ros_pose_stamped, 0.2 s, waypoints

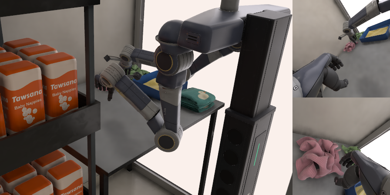R 699 -121 841, 6 -5 -100, 81 -59 8, 45, tips 15 16 124, 21 77 125, 4 77 125, -12 78 122, -28 80 109. L 416 208 963, 30 -17 -94, -82 47 -34, 44, tips 15 -17 124, 21 -76 125, 4 -76 125, -13 -77 122, -28 -78 110. Base. Camera -556 1014 1560, 61 -66 -44, -71 -70 6
right_pose: {position: {x: 0.6993, y: -0.1213, z: 0.8413}, orientation: {x: 0.890, y: 0.453, z: 0.016, w: 0.037}}
right_gripper: {position: 0.0455}
right_thumb: {thumb_x: 0.0148, thumb_y: 0.0165, thumb_z: 0.1241}
right_index: {index_x: 0.0209, index_y: 0.0766, index_z: 0.1253}
right_middle: {middle_x: 0.0041, middle_y: 0.0774, middle_z: 0.1251}
right_ring: {ring_x: -0.0123, ring_y: 0.0779, ring_z: 0.1217}
right_little: {little_x: -0.0276, little_y: 0.0797, little_z: 0.1091}
left_pose: {position: {x: 0.4160, y: 0.2078, z: 0.9625}, orientation: {x: -0.494, y: 0.852, z: -0.151, w: 0.086}}
left_gripper: {position: 0.0437}
left_thumb: {thumb_x: 0.0150, thumb_y: -0.0174, thumb_z: 0.1243}
left_index: {index_x: 0.0211, index_y: -0.0762, index_z: 0.1254}
left_middle: {middle_x: 0.0038, middle_y: -0.0760, middle_z: 0.1253}
left_ring: {ring_x: -0.0127, ring_y: -0.0765, ring_z: 0.1221}
left_little: {little_x: -0.0279, little_y: -0.0782, little_z: 0.1096}
base: {forward: 0.0000, left: 0.0000, turn_left: 0.000}

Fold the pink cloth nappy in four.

right_pose: {position: {x: 0.7005, y: -0.1222, z: 0.8285}, orientation: {x: 0.891, y: 0.453, z: 0.018, w: 0.038}}
right_gripper: {position: 0.0457}
right_thumb: {thumb_x: 0.0149, thumb_y: 0.0162, thumb_z: 0.1241}
right_index: {index_x: 0.0209, index_y: 0.0776, index_z: 0.1254}
right_middle: {middle_x: 0.0041, middle_y: 0.0772, middle_z: 0.1251}
right_ring: {ring_x: -0.0124, ring_y: 0.0783, ring_z: 0.1216}
right_little: {little_x: -0.0275, little_y: 0.0802, little_z: 0.1091}
left_pose: {position: {x: 0.4154, y: 0.2080, z: 0.9627}, orientation: {x: -0.494, y: 0.852, z: -0.151, w: 0.086}}
left_gripper: {position: 0.0443}
left_thumb: {thumb_x: 0.0151, thumb_y: -0.0170, thumb_z: 0.1243}
left_index: {index_x: 0.0211, index_y: -0.0763, index_z: 0.1254}
left_middle: {middle_x: 0.0038, middle_y: -0.0766, middle_z: 0.1253}
left_ring: {ring_x: -0.0127, ring_y: -0.0767, ring_z: 0.1221}
left_little: {little_x: -0.0278, little_y: -0.0784, little_z: 0.1095}
